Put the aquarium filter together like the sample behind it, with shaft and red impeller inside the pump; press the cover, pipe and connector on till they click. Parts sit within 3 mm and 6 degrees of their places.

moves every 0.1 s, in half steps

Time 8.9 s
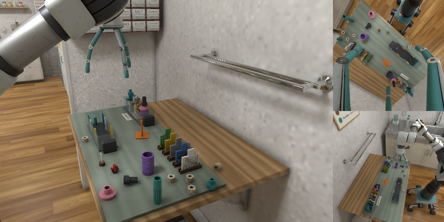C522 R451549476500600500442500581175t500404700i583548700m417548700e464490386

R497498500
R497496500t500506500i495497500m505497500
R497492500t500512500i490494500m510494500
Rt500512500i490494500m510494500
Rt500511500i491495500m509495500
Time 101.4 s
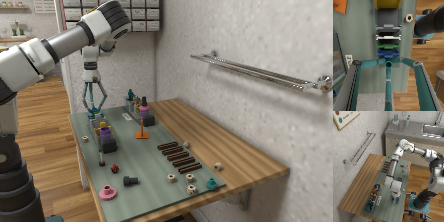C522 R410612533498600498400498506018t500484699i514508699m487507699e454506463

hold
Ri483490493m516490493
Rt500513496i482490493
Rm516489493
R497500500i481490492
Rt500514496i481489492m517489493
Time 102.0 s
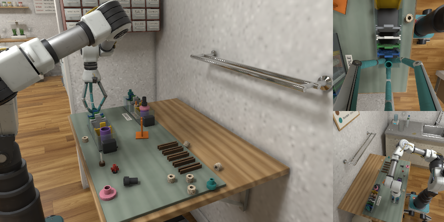C522 R410612533498600498400498506018t500484699i514508699m487507699e454506463

hold
Ri480489492
Rt500515495m518488492
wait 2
Rt500507498i490494497m509494497
R499496501t500499500i500499500m500500501
Ri501500500m499500500
Rt500498500i501501500m499501500
R497498500t500498500i501501499m498501499
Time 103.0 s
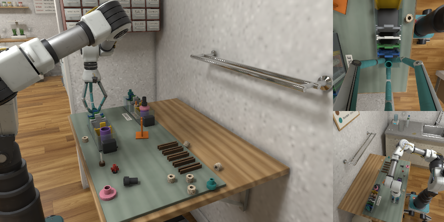C522 R411612533498600498400498506022t500482699i516509699m486508699e454506463

Rt500498500i502501500m498501500
Rt500497500i503502500m497502500
Ri503502500m496502500
R497496500t500498500m496502500
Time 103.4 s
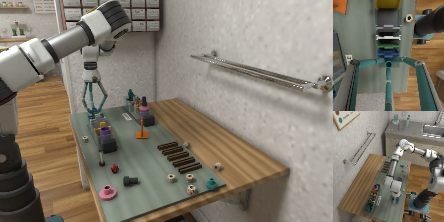C522 R410612533498600498400498506029t500479699i519510699m483510699e454506463

R497492500i502501500
R499478499t500499501
R499460499
R503446484t500504501i497498501m503498501
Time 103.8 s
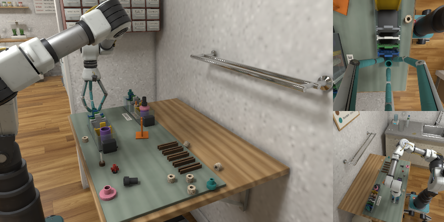C522 R410609532497600498400498506033t500477700i520511699m480511699e454504462

R511442461t500505500
R521454430t500506499i496498500m504498500
R531474401t500502500i499500500m501500500
R538494381t500506499i493496498m507496498
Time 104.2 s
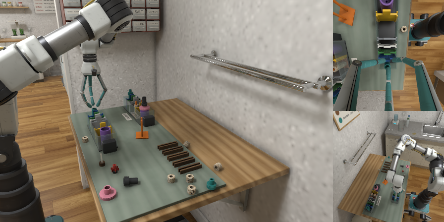C522 R414601523498600499400498506024t500483699i517509700m484509699e458499452

R543506366t500501500i498499500m502499500e545480382
R544510362500500500500t500504499i495497499m505497499e543486372
R544512359500500497500t500498501i500500501m499500501
R543512358
